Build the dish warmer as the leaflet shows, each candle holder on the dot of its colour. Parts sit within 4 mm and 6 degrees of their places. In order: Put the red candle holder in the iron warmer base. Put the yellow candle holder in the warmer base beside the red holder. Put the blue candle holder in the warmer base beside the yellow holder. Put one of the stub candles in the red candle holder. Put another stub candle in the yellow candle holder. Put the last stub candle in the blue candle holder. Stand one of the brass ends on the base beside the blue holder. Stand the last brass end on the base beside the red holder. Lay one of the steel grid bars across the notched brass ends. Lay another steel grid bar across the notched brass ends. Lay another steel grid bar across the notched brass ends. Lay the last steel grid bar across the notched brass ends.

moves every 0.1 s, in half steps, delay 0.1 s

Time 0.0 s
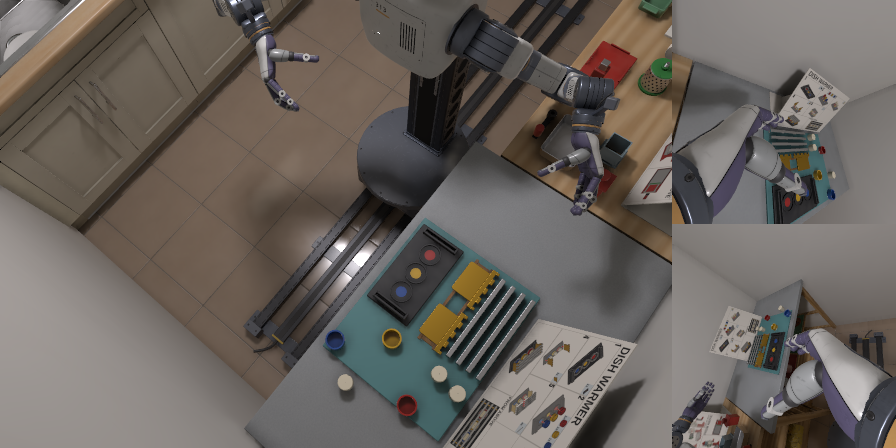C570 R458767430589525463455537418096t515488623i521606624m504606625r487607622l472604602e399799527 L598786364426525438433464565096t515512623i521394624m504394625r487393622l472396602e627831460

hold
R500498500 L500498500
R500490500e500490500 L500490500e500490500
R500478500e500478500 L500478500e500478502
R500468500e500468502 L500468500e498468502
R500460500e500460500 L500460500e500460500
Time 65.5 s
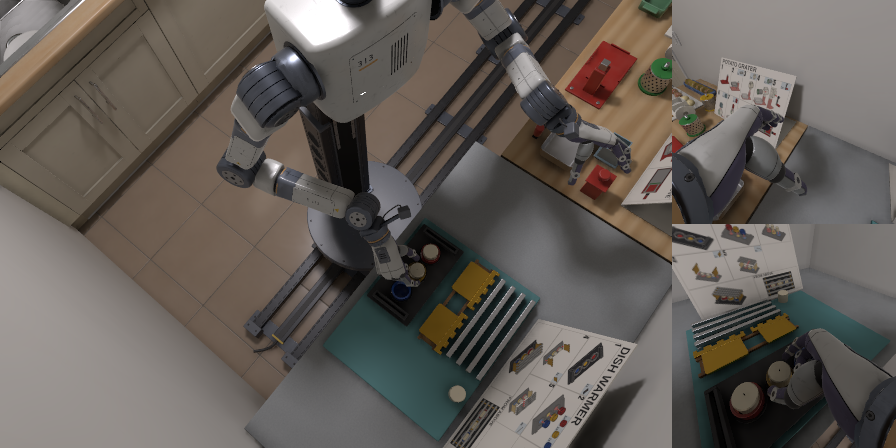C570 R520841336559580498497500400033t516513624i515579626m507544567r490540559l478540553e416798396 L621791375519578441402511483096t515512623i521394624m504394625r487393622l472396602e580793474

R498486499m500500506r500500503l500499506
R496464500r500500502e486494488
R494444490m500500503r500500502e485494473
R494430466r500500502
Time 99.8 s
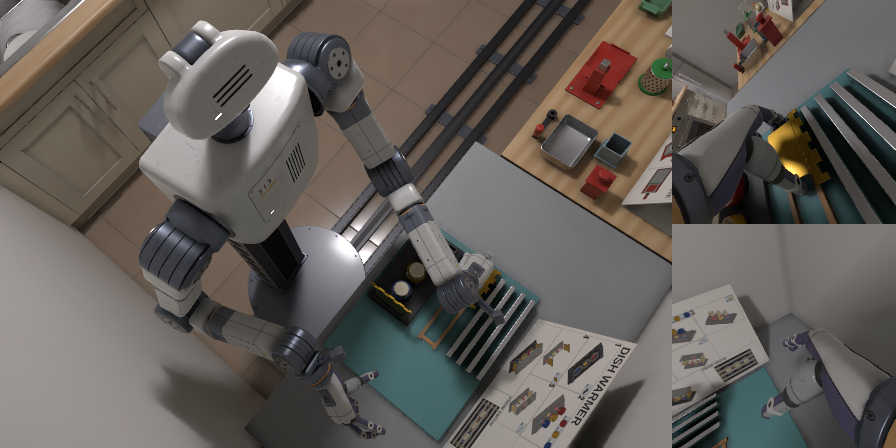C570 R492804255571570504503502400096t515489623i523604625m507605625r490540566l478539560e385800309 L557850331497600504436501423096t515512623i524400626m506402625r490460567l479461560e505794384

Li500503501
Li500504501m500506501r500500497l500500498
Lt500494501i500505501r500500498l501500498
Lt500493501i500506501m500507500r500500498
Lt500492501i500506501m500508500r500499498
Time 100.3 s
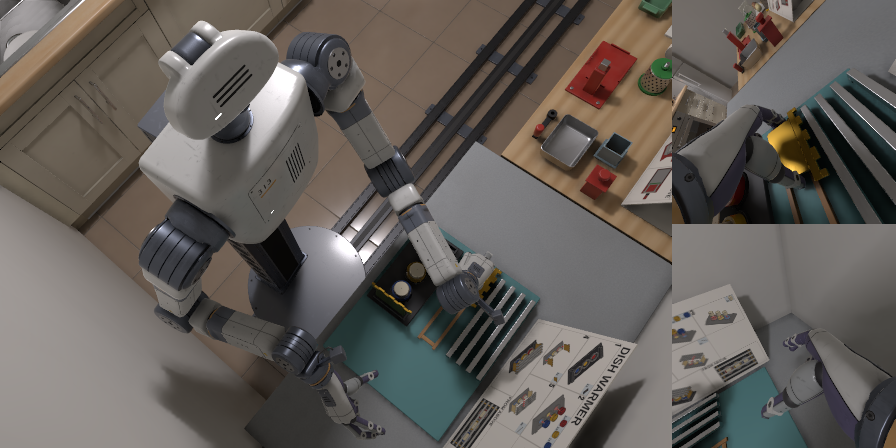C570 R492804255571570504503502400096t515489623i523604625m507605625r490540566l478539560e385800309 L557850331497600504436501423088t515505625i524401626m506402626r490460563l479461557e505794384

Lt500490502i500506501m500508500l500499499
Lt500488502i500506501m500508500l500499499
Lt500486502i500506501m500509500r499500499
hold
Lt500484502i499507501m500510500r500500498l500500499
hold
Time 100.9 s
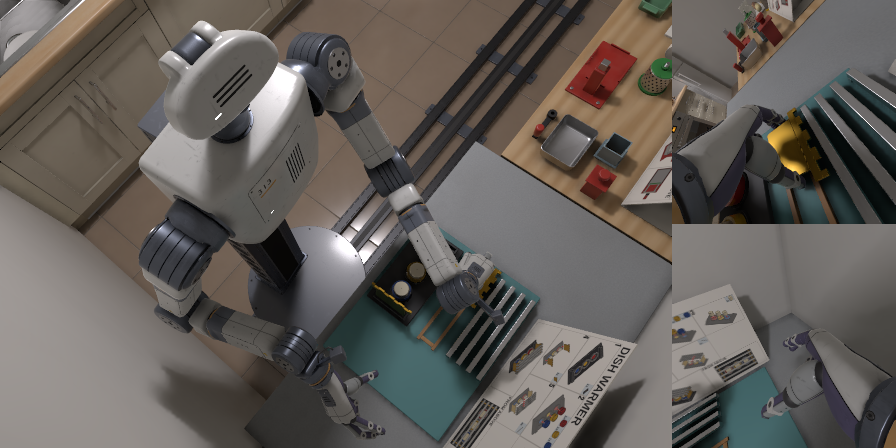C570 R492804255571570504503502400096t515489623i523604625m507605625r490540566l478539560e385800309 L557850331497600504436501423086t515505625i523403626m506404625r490459560l478460555e505794384

Lt500482502i499509501m500512500l500500499
L500498500t500481502r500499499l500500499
L500496500t500479502i500510502m500513500
L502492499
L502486499499498498500t500477501i500511501m500514499r500500499l500499499
L500482500497498497500t500475502
L498476501495500494500
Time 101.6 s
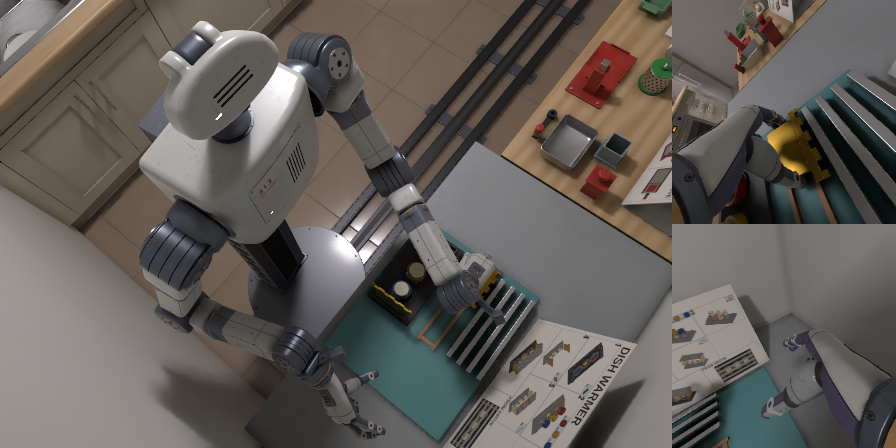C570 R493804255571570504503502400096t515489623i523604625m507605625r490540566l478539560e385800309 L558848331497600504436501423086t515505625i524404626m506404625r490458559l478459554e505794384

L497468503492500491500t500473501i499512501m500515499r500499499l501500499
L497462503488500486500t500471501
L497460503487500485500
L497474503491500489500t501469501i499514502m500517499r499500499l500500499
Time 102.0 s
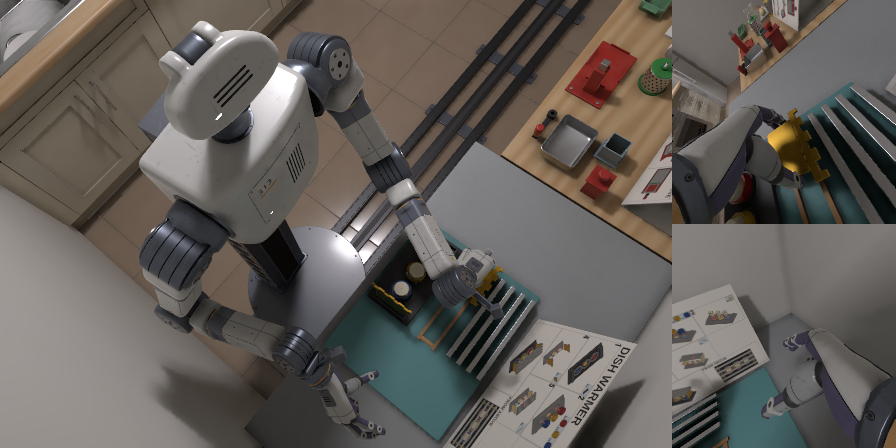C570 R493804255571570504503502400096t515489623i523604625m507605625r490540566l478539560e385800309 L558841331505600497436501423085t515504625i524404626m506404625r490458558l479459553e503797389

hold
L500498500t501467501i499515502m500518499r500500499
hold
L500496500500502500500
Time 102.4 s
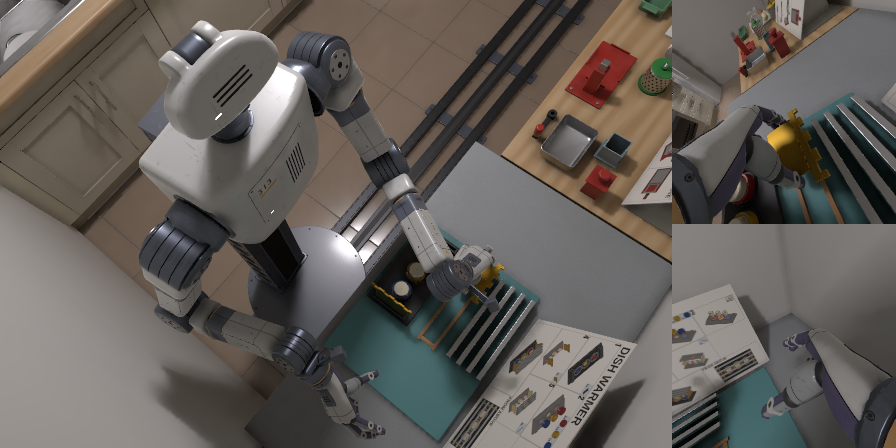C570 R493804255571570504503502400096t515489623i523604625m507605625r490540566l478539560e385800309 L557839331508599494436501423085t515504625i524404626m506404625r490458557l478459552e503797390

L498492507496510498500t501466500i499516501m500519498r500499499l500499499
L496486517489522496500
L492480525484532493500
L490476532479540491500e499508605
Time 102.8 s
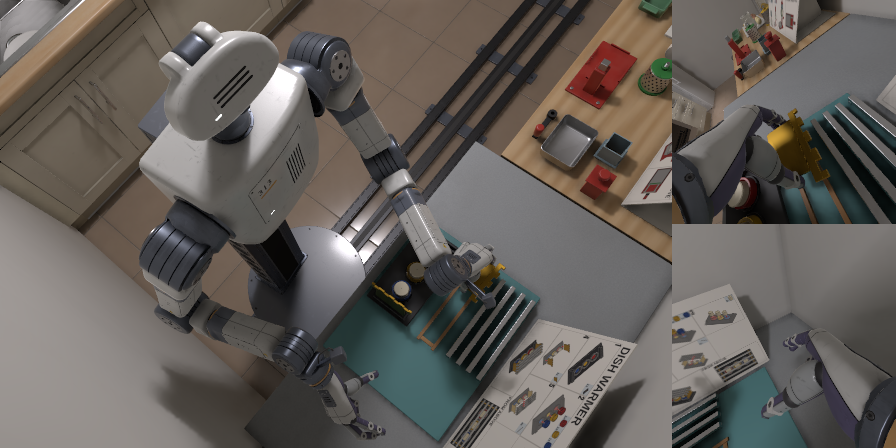C570 R493804255571570504504502400096t515489623i523604625m507605625r490540566l478539560e385800309 L557837333509599488428498431085t515504625i524404626m506404625r490457556l478458551e502799401

L490472535477544491500e502500618
L491472533475544492500e501492619
L491472533477544491500e501482617
L491472533477546491500e504470620
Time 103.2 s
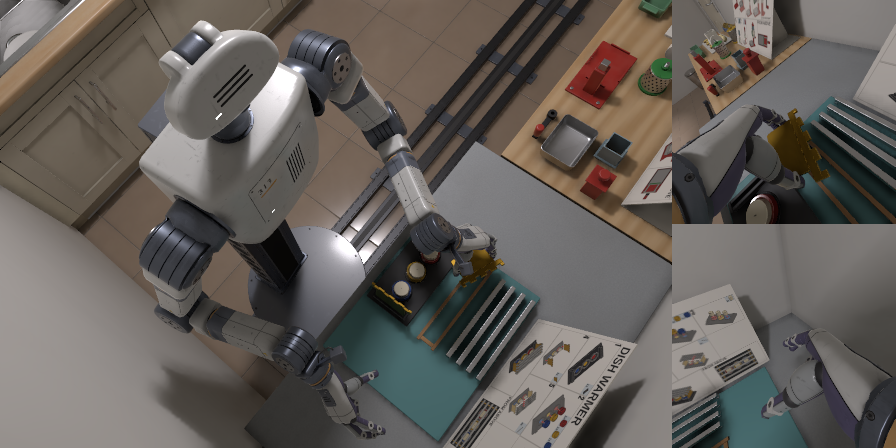C570 R493804255571570504504502400096t515489623i523604625m507605625r490540566l478539560e385801309 L555831340509594468409494459085t515504625i524404626m506404625r490457556l478458551e502797426

L491472533475546492500e507456620
L490476532474544493500e508446616
L490480532472542495500e510436609
L490486529469540497500e511428600
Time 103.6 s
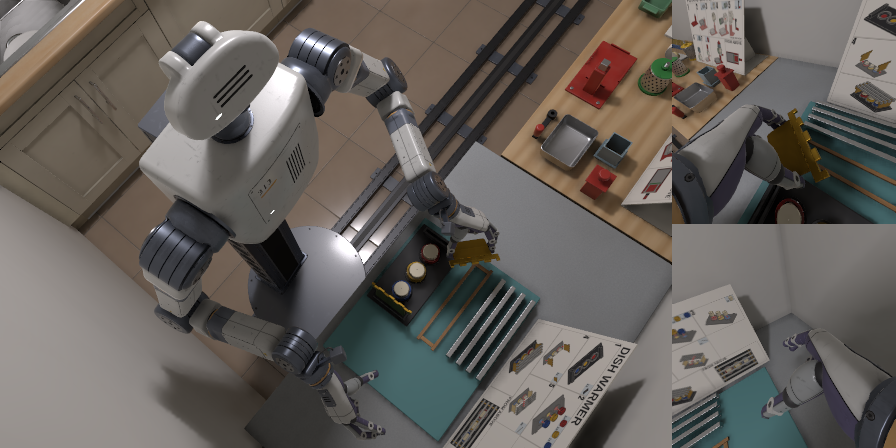C570 R493804255571570504504502400096t515489623i523604625m507605625r490540566l478539560e385801308 L552826346500586450400495493085t514504625i524404626m506404625r490457556l478458551e504786451

L488492526464538501500e512424586
L487498524461534507500t503466501m499519499
L484504521461532512500
L483510520460530515500
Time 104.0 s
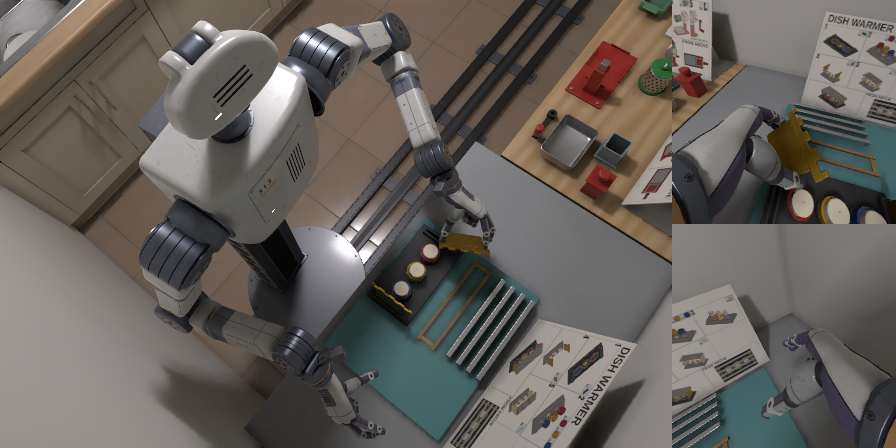C570 R492804255571570504504502400096t515489623i523604625m507605625r490540566l478539560e385800309 L548824350481570431403495522085t514504625i523404626m505404625r490457556l478458551e508771467

L483512517460528515500
L486514517460526515500
L487514516459526516500
L486514517460528518500
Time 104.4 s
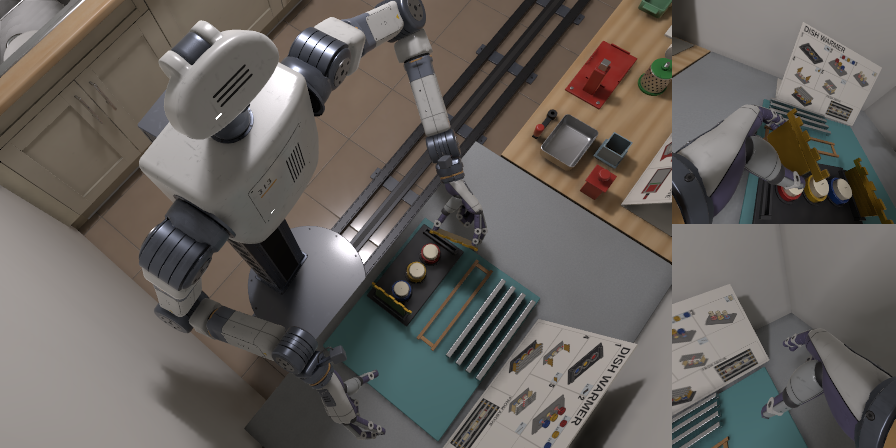C570 R492804255571570504503502400096t515489623i523604625m507605625r490540566l478539560e385800309 L544826353461548421409494541085t515505625i523404626m505404625r490457556l478458551e516762468

L482518515460530518500
L479526512463528515500
L484538506474520509500
L491544502487510506500
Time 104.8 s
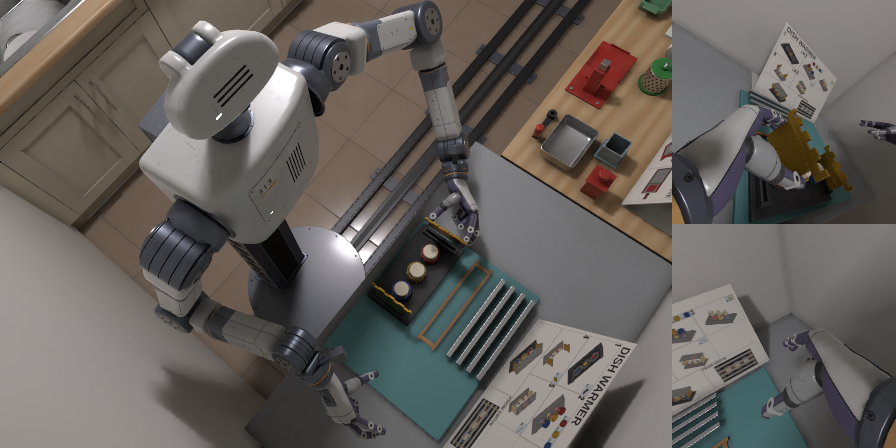C570 R493804255571570504503502400096t515489623i523604625m507605625r490540566l478539560e385800309 L539830357439516422421499562085t515505625i523405626m505404626r490457556l478458551e523767457

L496530501
hold
L500500500
hold
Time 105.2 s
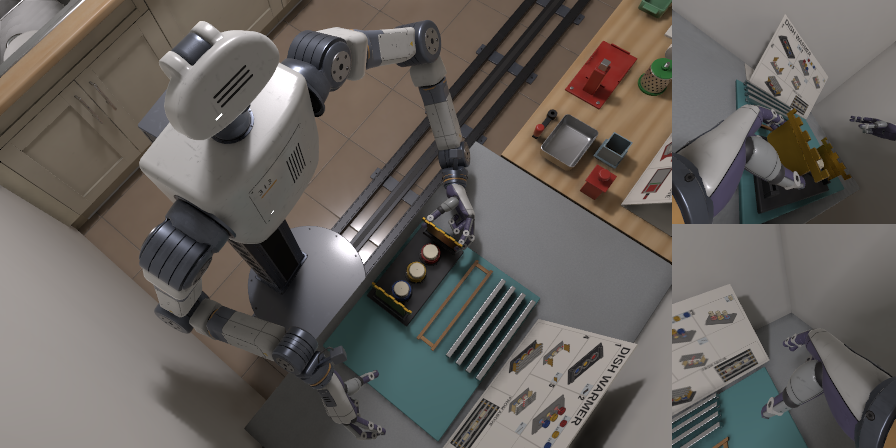C570 R493804255571570504503502400096t515489623i523604625m507605625r490540566l478539560e385800309 L538835357437512424423500564085t515505625i523405626m505404626r490457556l478458551e523771454

hold
hold
L500504500500498500500
L498510501
L498512501t502467501m501518499
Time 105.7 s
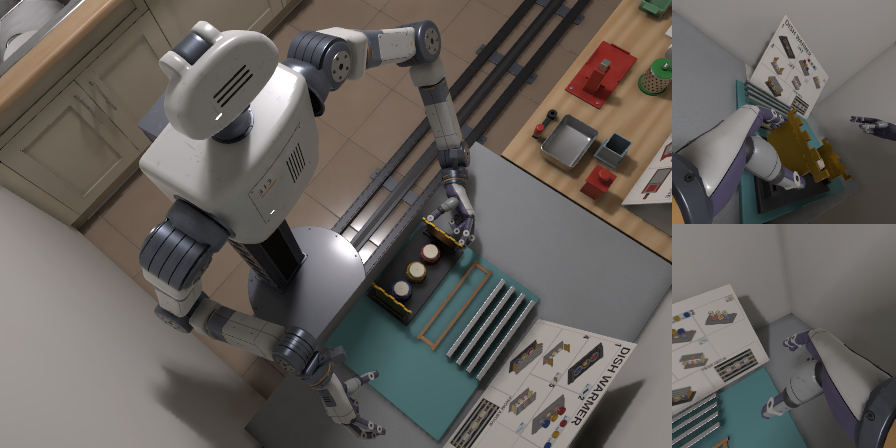C570 R493804255571570504503502400096t515489623i523604625m507605625r490540566l478539560e385800309 L538836357437512423423500563085t515505625i523405626m505404626r490457556l478458551e522772454

L498510501
L501508502
L501508502
L501510502
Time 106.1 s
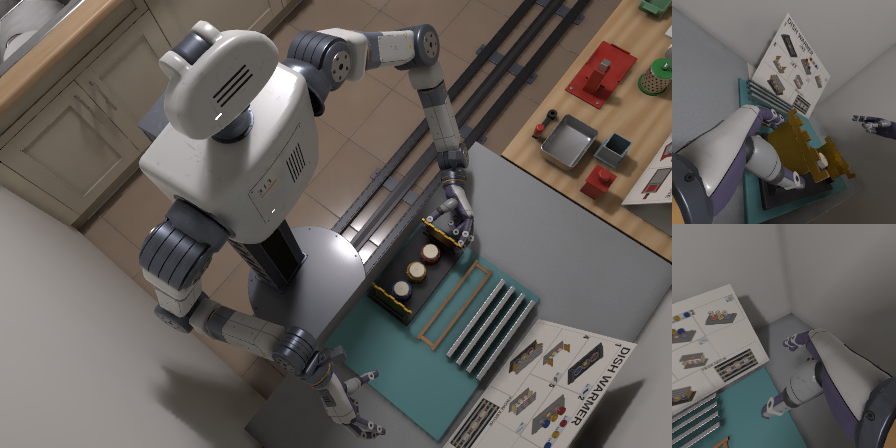C570 R493804255571570504503502400096t515489623i523604625m507605625r490540566l478539560e385800309 L538839357437512423422500563085t514505625i523405626m506404626r490457556l478458551e522773453

L501510502
L501508502
L501508502
L501506502
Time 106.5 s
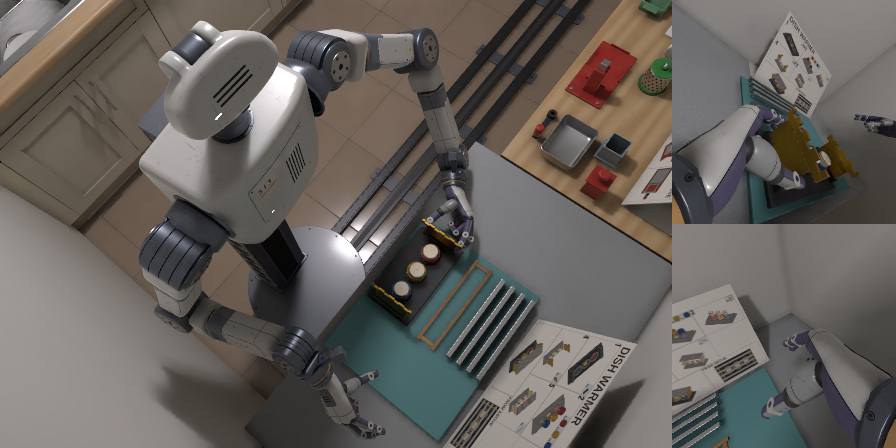C570 R492804255571570504503502400096t515489623i523604625m507605625r490540566l478539560e385800309 L538841358437512423422500563085t514505625i523405626m506404626r490457556l478458551e522774451

hold
hold
hold
hold
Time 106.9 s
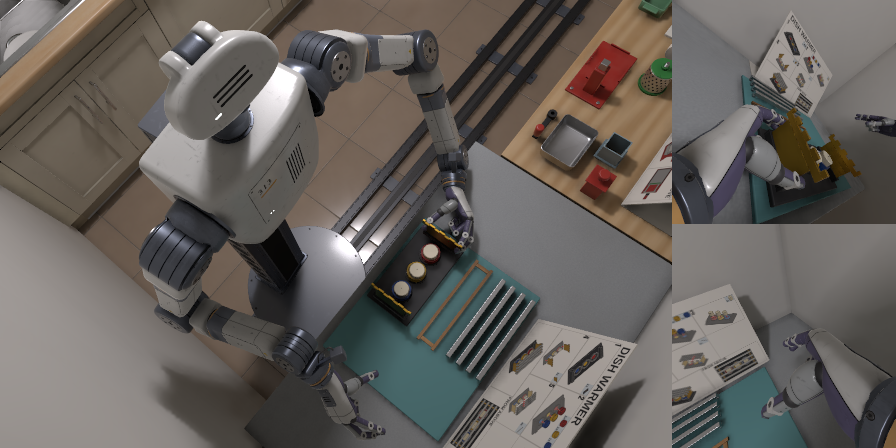C570 R493804255571570504503502400096t515489623i523604625m507605625r490540566l478539560e385800309 L539842358437512423422500563085t514505625i523405626m506404626r490457556l478458551e522775451

hold
hold
hold
hold
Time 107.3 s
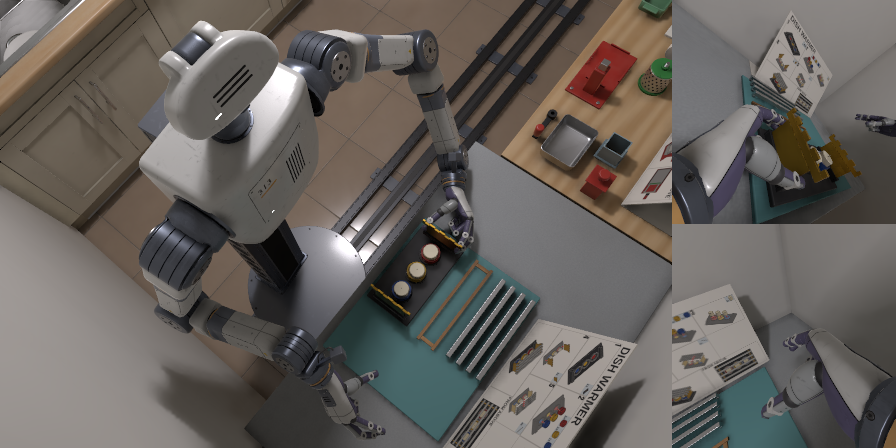C570 R493804255571570504503502400096t515489623i523604625m507605625r490540566l478539560e385800309 L539842358437512423422500563085t514505625i523405626m506404626r490457556l478458551e522775451

Lt502477502i500511501m500513500
Lt500493501i500503500m500504500
Lt500501500i500499500m500499500
L500500500t500503500i500497501m500497500
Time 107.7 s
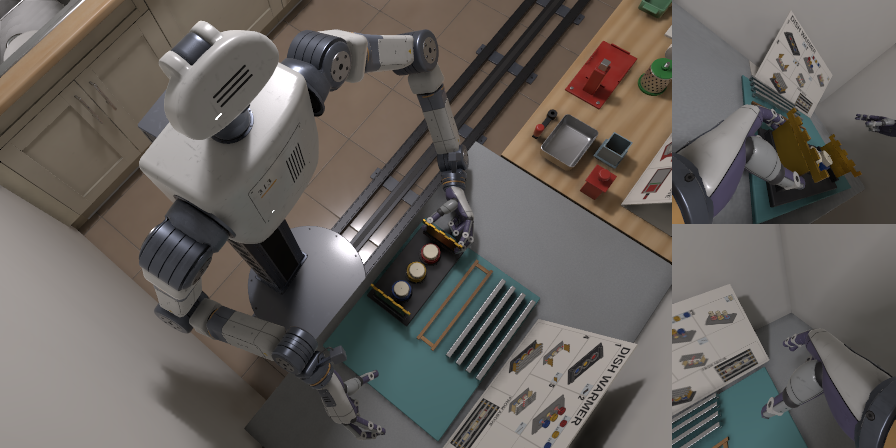C570 R493804255571570504503502400096t515489623i523604625m507605625r490540566l478539560e385800309 L539841358437512423422500563087t514506624i523404626m506404626r490457556l478458551e522775451

Lt501504499i500496500m500495500
Li500497500
Lm500496500
Li500498500m500497500r500500503l500500503
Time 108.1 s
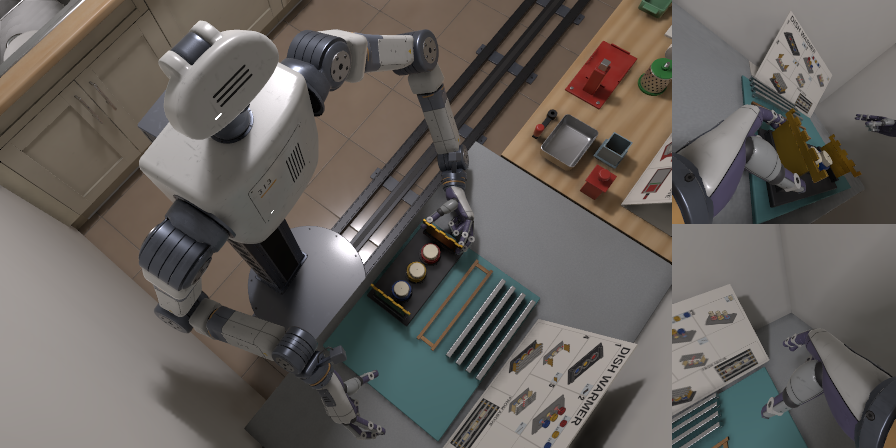C570 R492804255571570504503502400096t515489623i523604625m507605625r490540566l478539560e385800309 L539841358437512423422500563096t514510623i523399626m506399626r490457556l478458551e522775451

Li500498499r500502506l501502505
Lr500501504l501503506
hold
Li501496499r500500502
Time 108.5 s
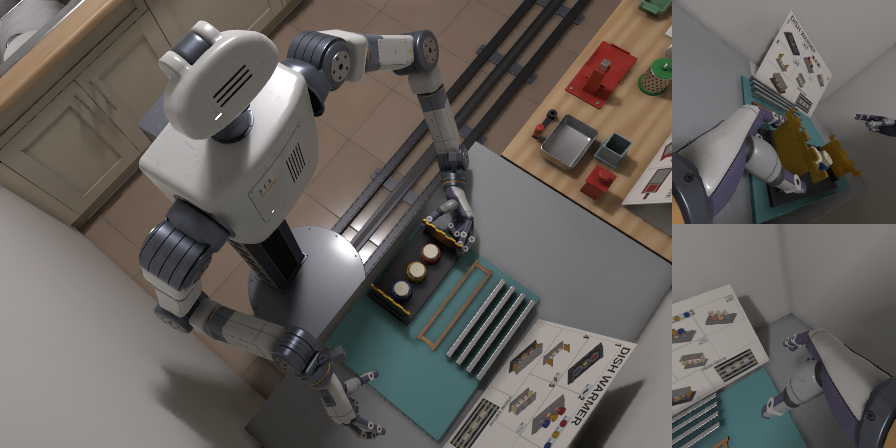C570 R492804255571570504503502400096t515489623i523604625m507605625r490540566l478539560e385800309 L539841358437512423422500563096t514510623i523400626m506396626r490458561l479460556e522775451

Li501495498l500500502
hold
Li500498499m501499499r500500502
hold
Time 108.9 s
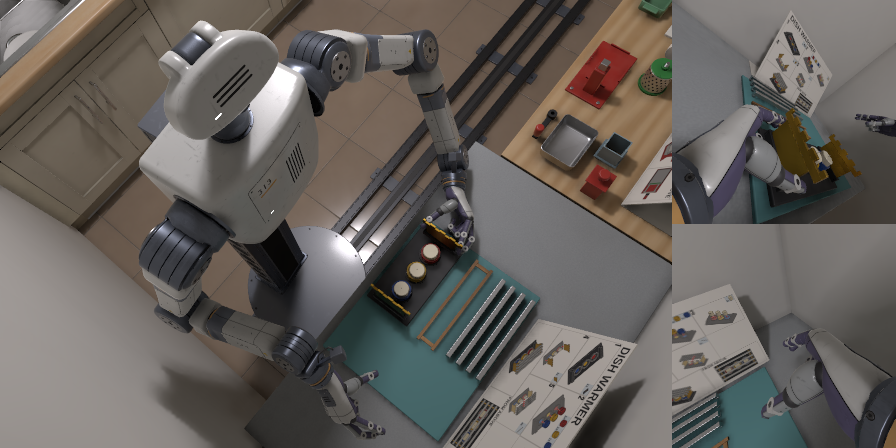C570 R492804255571570504503502400096t515489623i523604625m507605625r490540566l478539560e385800309 L539842358437512423422500563096t514510623i524399626m506396626r490458563l478461559e522775451

Ll500500501
Lr500501501
Li500495498
Lr500501501
hold
Li500496499
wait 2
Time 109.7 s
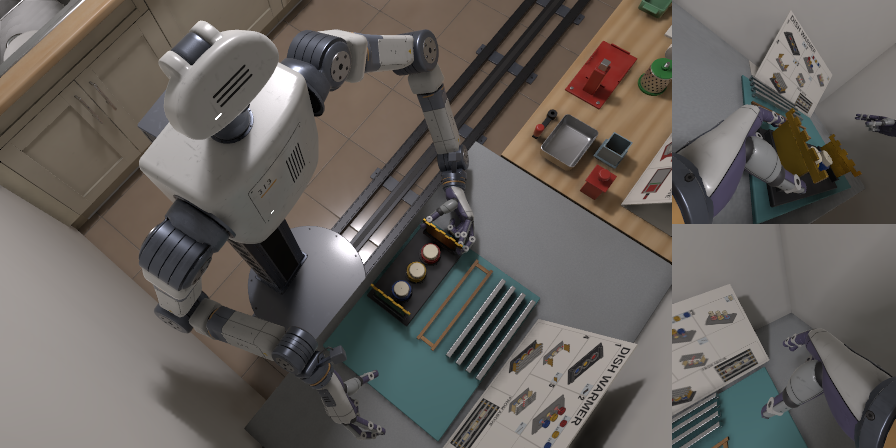C570 R492804255571570504503502400096t515489623i523604625m507605625r490540566l478539560e385800309 L539842358437512423422500563096t514510623i523397625m507395625r490460565l478461559e522775451

Lr500500501
Ll501500500
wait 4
L503500503
L510498512
L517496520
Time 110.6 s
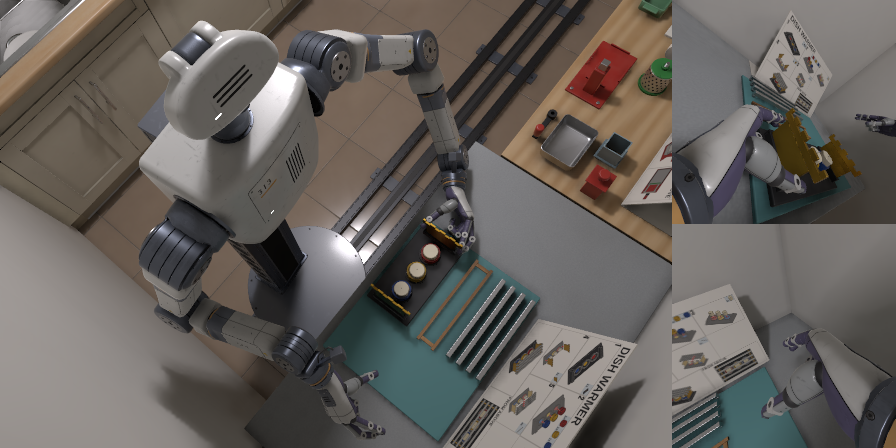C570 R492804255571570504503502400096t515489623i523604625m507605625r490540566l478539560e385800309 L539841358437512423422500563096t514510623i523396625m507395625r490460566l479461560e522774451

L518496524
L516496523
L512498514
hold
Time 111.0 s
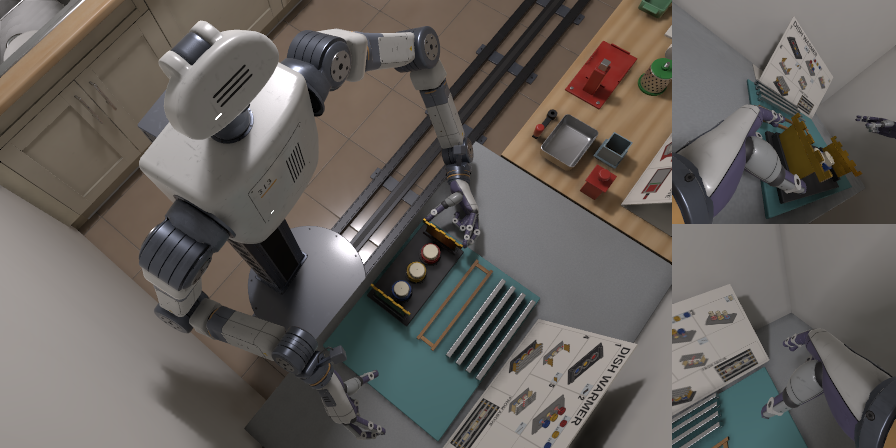C570 R493804255571570504503502400096t515489623i523604625m507605625r490540566l478539560e385800309 L543841363437512423422500563096t514510623i523396625m507395625r490460566l479461560e523773452

hold
hold
L499476498t501489501i500507500m500508500
L500448497t501484501i500512500m500513500
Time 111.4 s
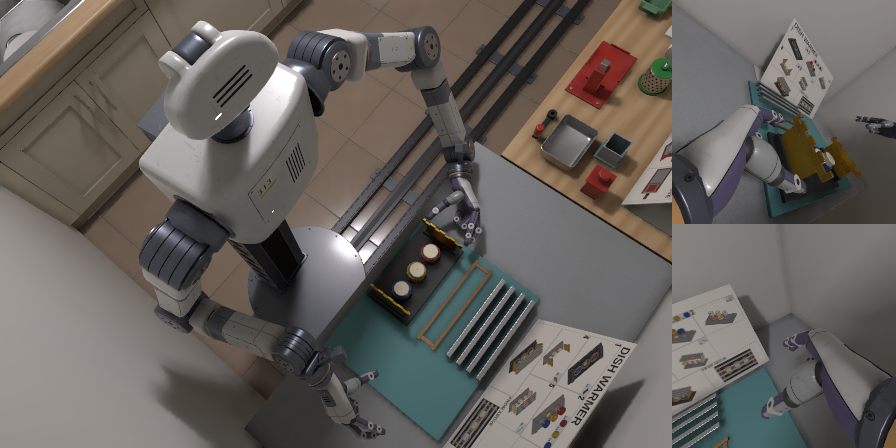C570 R493804255571570504503502400096t515489623i523604625m507605625r490540566l478539560e385800309 L543839363437512423422500563095t515508624i523398625m507397625r490460566l479461560e523772453

L504424492505498496500t500485501i500512500m500513500
L505410481509498489500t500487500i500512500m500513500
L508426460519496479500t500486500i500513500m500512500
L511452439528494468500t500487500i500512500m500512500
